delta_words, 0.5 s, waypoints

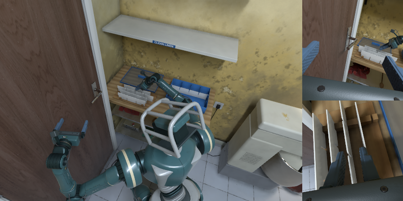R -58 961 1046, -64 73 25, 36 0 93, 25. L -346 723 514, 2 7 100, 100 5 -2, 110. Base. Camera 1066, 4 73 69, 100 -5 0

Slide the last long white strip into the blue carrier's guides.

R left 22 near 2 tipaway 0 L right 1 up 1 near 1 tipaway 0 B500500500
